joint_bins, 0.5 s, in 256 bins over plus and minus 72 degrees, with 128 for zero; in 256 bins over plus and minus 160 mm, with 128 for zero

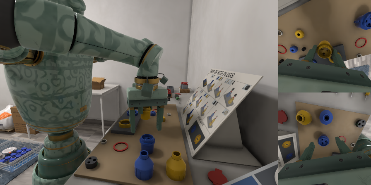R joints 107 45 -105 98 122 -95 150, 519 -232 108, -1 1 -100, -93 -37 1, 70. L joints 103 3 -101 81 122 -94 73, 489 -44 98, 1 0 -100, -55 -84 -1, 51. Torso joints 271. Camera 572 -614 303, -19 96 -22, 98 19 -1

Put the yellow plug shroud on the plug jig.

128 128 128 128 128 128 128 162 140 122 116 152 127 148 206 94 128
